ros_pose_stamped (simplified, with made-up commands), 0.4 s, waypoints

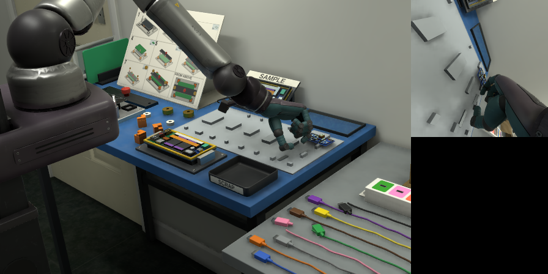R 581 -131 17, 0 -58 -82, 100 1 -1, 16, tips 17 25 107, 17 69 107, 6 43 74, -10 40 66, -21 39 60. Base. Camera -308 -952 617, 54 73 -42, 78 -63 -8
pose: {position: {x: 0.5806, y: -0.1311, z: 0.0169}, orientation: {x: 0.670, y: 0.677, z: -0.217, w: 0.213}}
gripper: {position: 0.0161}
thumb: {thumb_x: 0.0171, thumb_y: 0.0248, thumb_z: 0.1065}
index: {index_x: 0.0171, index_y: 0.0686, index_z: 0.1075}
middle: {middle_x: 0.0057, middle_y: 0.0432, middle_z: 0.0742}
ring: {ring_x: -0.0095, ring_y: 0.0400, ring_z: 0.0658}
little: {little_x: -0.0210, little_y: 0.0391, little_z: 0.0596}
base: {forward: 0.0000, left: 0.0000, turn_left: 0.000}

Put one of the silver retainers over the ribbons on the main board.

pose: {position: {x: 0.5886, y: -0.1423, z: 0.0027}, orientation: {x: 0.671, y: 0.672, z: -0.223, w: 0.222}}
gripper: {position: 0.0160}
thumb: {thumb_x: 0.0167, thumb_y: 0.0244, thumb_z: 0.1063}
index: {index_x: 0.0171, index_y: 0.0686, index_z: 0.1074}
middle: {middle_x: 0.0066, middle_y: 0.0433, middle_z: 0.0734}
ring: {ring_x: -0.0095, ring_y: 0.0410, ring_z: 0.0644}
little: {little_x: -0.0216, little_y: 0.0388, little_z: 0.0597}
base: {forward: -0.0001, left: 0.0002, turn_left: 0.000}
